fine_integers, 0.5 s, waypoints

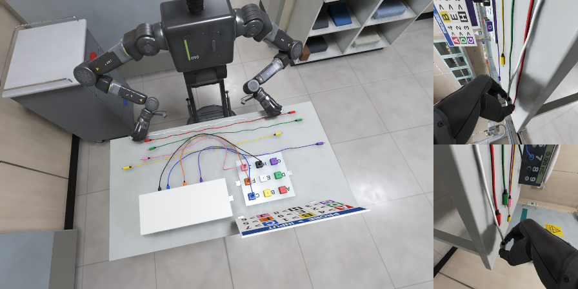R 251 -460 34, 2 -84 -54, 100 2 0, 2, tips 15 35 124, 16 61 125, 7 45 63, -10 42 56, -22 42 51. L 265 367 32, 0 81 -58, -100 0 -1, 3, tips 17 -34 124, 16 -58 125, 7 -44 64, -10 -42 56, -22 -42 51. Base. Camera 770 -48 1003, -36 3 -93, 19 98 -5
25093,-46043,3381,16005,16293,-8669,245,1494,3530,12398,1552,6061,12501,656,4489,6261,-1035,4221,5624,-2199,4214,5097,26532,36656,3178,-16544,16455,8412,250,1707,-3356,12400,1597,-5770,12537,655,-4443,6350,-1003,-4173,5625,-2187,-4195,5134,0,0,0

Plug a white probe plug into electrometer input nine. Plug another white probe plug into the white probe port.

30116,-43813,8928,12557,18399,-6787,0,1577,4107,12180,1651,5563,12301,648,4428,6314,-1064,4241,5602,-2162,4203,5118,34886,33718,8478,-19167,18267,5657,0,1508,-4059,12199,1698,-5070,12336,654,-4520,6386,-1042,-4276,5677,-2100,-4113,5199,6,-5,0
